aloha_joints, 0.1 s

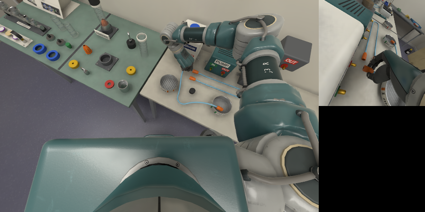R joints 80 22 -111 72 -98 101 3, 541 -163 52, 11 -7 -99, -60 -80 -1, 13, tips 15 32 124, 23 60 126, 6 60 125, -10 43 56, -22 42 51. Torso joints 748. Base. Camera 106 -4 640, 31 0 -95, -2 -100 0
[1.403, 0.376, -1.936, 1.260, -1.702, 1.754, 0.053, 0.14, 0.015, 0.032, 0.124, 0.023, 0.060, 0.126, 0.006, 0.060, 0.125, -0.010, 0.043, 0.056, -0.022, 0.042, 0.051, 0.748, 0.000, 0.000, 0.000]

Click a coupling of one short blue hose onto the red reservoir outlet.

[1.404, 0.377, -1.936, 1.261, -1.702, 1.754, 0.053, 0.00, 0.019, 0.056, 0.116, 0.021, 0.045, 0.120, 0.005, 0.052, 0.121, -0.010, 0.044, 0.055, -0.021, 0.042, 0.051, 0.748, 0.000, 0.000, 0.000]
